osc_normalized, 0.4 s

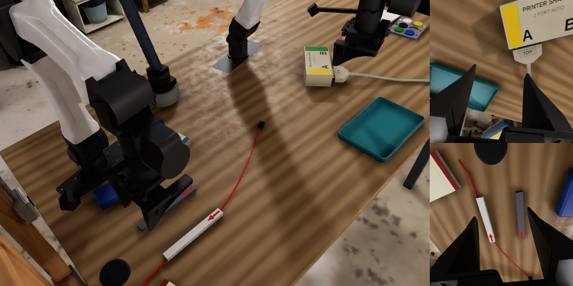R 307 -362 106, 3 -1 -100, -99 11 -3, 75. L 398 295 122, 0 1 -100, -8 100 1, 73. Camera 665 -533 661, -46 51 -72, 79 62 -6

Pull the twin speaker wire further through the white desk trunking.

[-0.067, -0.256, 0.035, 0.001, 0.001, -0.101, -1.00, 0.000, 0.000, 0.000, 0.000, 0.000, 0.000, -0.95]
